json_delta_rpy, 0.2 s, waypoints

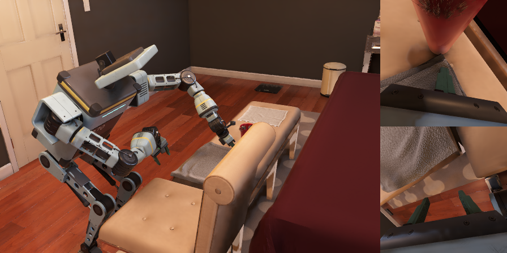R 293 243 542, 6 41 -91, -29 -87 -41, 71. L 603 546 526, 40 40 -83, 72 -70 1, 0. Camera 1291 -1218 1546, -44 79 -42, 88 47 -4

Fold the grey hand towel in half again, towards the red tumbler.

{"right": {"position": {"x": 0.2, "y": -0.1, "z": 0.0}, "rotation": {"roll": -0.1, "pitch": 0.1, "yaw": -0.1}}, "left": {"position": {"x": 5.6, "y": 2.4, "z": -15.1}, "rotation": {"roll": 0.1, "pitch": 0.0, "yaw": -0.2}}}
